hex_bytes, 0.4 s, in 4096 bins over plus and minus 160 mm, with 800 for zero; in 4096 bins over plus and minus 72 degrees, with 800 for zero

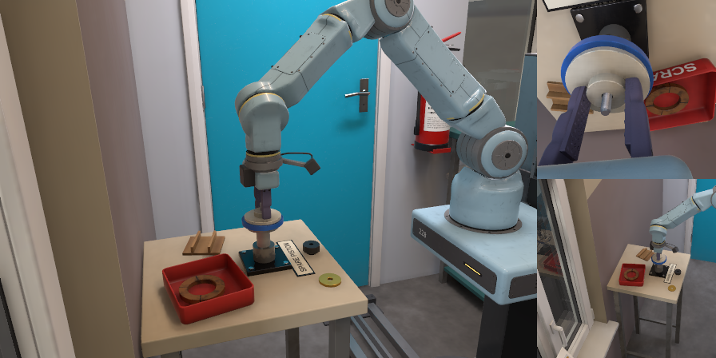R -18 324 769, 0 100 0, 32 0 -95, 33. Camera 442, -1 32 95, 100 4 0

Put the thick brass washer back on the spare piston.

82F85173C7FD7FA80047D
